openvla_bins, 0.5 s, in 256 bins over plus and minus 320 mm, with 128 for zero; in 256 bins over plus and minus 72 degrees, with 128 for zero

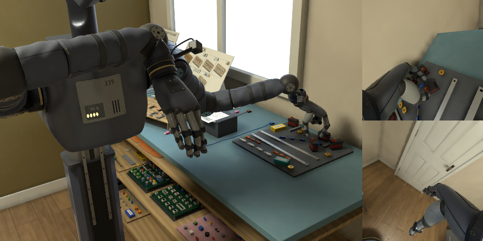R 11 38 859, 5 92 40, 50 32 -80, 96, tips 15 -12 123, 21 106 124, 4 106 125, -13 107 122, -28 104 102. L 500 49 1510, 5 92 40, -100 5 1, 31, tips 15 -24 125, 24 -70 126, 6 -69 125, -10 -40 66, -22 -39 60. Base. Camera 1544, -5 -92 -40

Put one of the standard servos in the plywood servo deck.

128 128 128 128 128 128 255 128 128 128 128 128 128 128 128 128 128 128 128 128 128 128 128 131 129 128 128 128 82 128 128 128 128 128 128 128 128 128 128 128 128 128 128 128 128 128 128
